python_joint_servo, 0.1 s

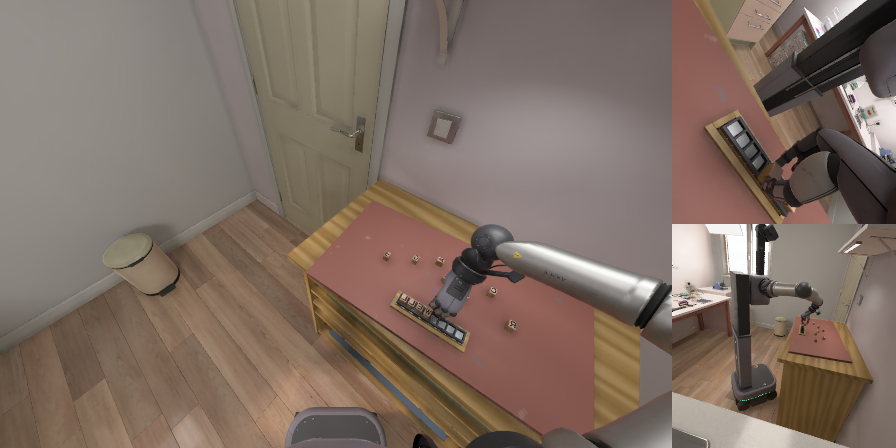R joints 129 73 34 111 123 76 55, 358 -252 939, 21 3 -98, -81 57 -15, 9, tips 13 23 105, 13 53 106, 5 37 60, -8 34 53. Torso joints 817. Base. Head 0 48. Camera 128 -3 1488, 67 0 -74, 0 -100 0
arm.servo_j([2.251, 1.274, 0.585, 1.941, 2.152, 1.323, 0.953])
arm.gripper.move(0.009)
arm.move_thumb(0.013, 0.023, 0.105)
arm.move_index(0.013, 0.053, 0.106)
arm.move_middle(0.005, 0.037, 0.060)
arm.move_ring(-0.008, 0.034, 0.053)
torso.move(0.817)
base.move(0.000, 0.000, 0.000)
head.move(0.000, 0.837)

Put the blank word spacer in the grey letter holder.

arm.servo_j([2.308, 1.380, 0.555, 2.033, 2.071, 1.319, 1.003])
arm.gripper.move(0.007)
arm.move_thumb(0.013, 0.024, 0.105)
arm.move_index(0.013, 0.050, 0.105)
arm.move_ring(-0.008, 0.034, 0.054)
